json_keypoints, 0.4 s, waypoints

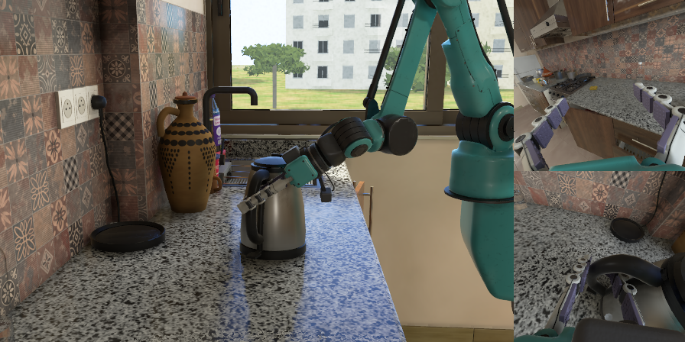R 278 -701 148, 3 -83 -56, -100 -3 -1, 33. L 515 -77 411, 64 -77 -7, -77 -64 5, 116. Camera 1395 -478 465, -96 -18 -21, -18 98 -1
{"right": {"points": [275.0, -601.8, 215.6, 304.5, -700.5, 148.7, 252.0, -701.9, 148.2]}, "left": {"points": [438.9, 15.0, 419.8, 463.0, -120.7, 414.5, 567.3, -33.7, 407.4]}}

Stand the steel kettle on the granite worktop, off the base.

{"right": {"points": [272.7, -600.5, 212.1, 288.4, -699.9, 145.9, 268.4, -700.5, 145.1]}, "left": {"points": [438.4, 15.6, 419.9, 462.5, -120.1, 415.0, 566.8, -33.2, 407.8]}}
